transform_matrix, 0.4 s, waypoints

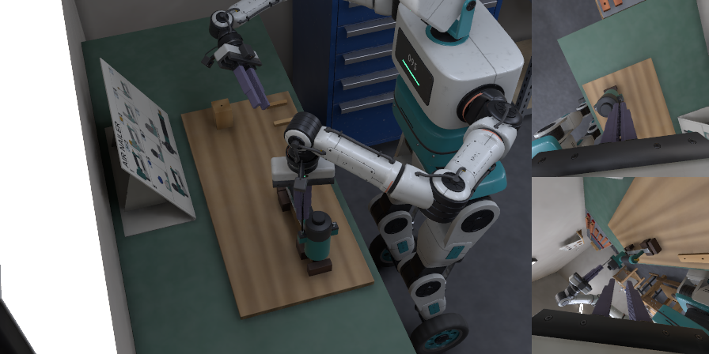R 510 -99 252, -15 94 -31, -70 -32 -63, 26. L 513 264 245, 0 1 -100, 97 -22 0, 3. Base. Camera 817 1167 1487, -16 -63 -76, -96 27 -3
right matrix: 0.696 -0.703 -0.147 0.510 -0.126 -0.321 0.939 -0.099 -0.707 -0.635 -0.312 0.252; gripper: 0.026
left matrix: 0.223 0.975 -0.003 0.513 0.975 -0.223 0.007 0.264 0.006 -0.004 -1.000 0.245; gripper: 0.003
base: 0.000 0.000 0.000

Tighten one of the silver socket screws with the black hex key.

left matrix: 0.890 0.457 0.002 0.513 0.457 -0.890 0.005 0.264 0.004 -0.004 -1.000 0.244; gripper: 0.004
